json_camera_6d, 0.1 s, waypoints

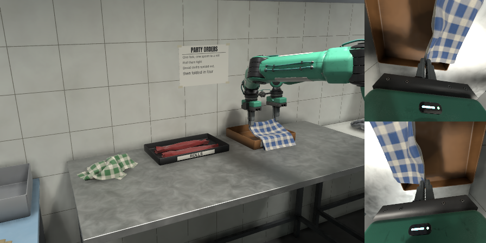R 519 -16 1700, 5 97 22, -43 -17 89, 4. L 366 8 1634, 5 97 23, 42 19 -89, 5. Base. Camera 567, -3 -96 -27
{"right": {"position": [0.519, -0.016, 1.700], "rotation": [-0.901, 0.140, -0.411, -0.431, -0.174, 0.886], "gripper": 0.004}, "left": {"position": [0.366, 0.008, 1.634], "rotation": [0.905, -0.136, 0.404, 0.424, 0.186, -0.886], "gripper": 0.005}, "base": [0.000, 0.000, 0.000]}

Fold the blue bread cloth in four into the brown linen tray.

{"right": {"position": [0.519, -0.018, 1.700], "rotation": [-0.901, 0.139, -0.411, -0.431, -0.175, 0.885], "gripper": 0.005}, "left": {"position": [0.366, 0.006, 1.634], "rotation": [0.904, -0.136, 0.405, 0.425, 0.187, -0.886], "gripper": 0.006}, "base": [0.000, -0.001, 0.000]}
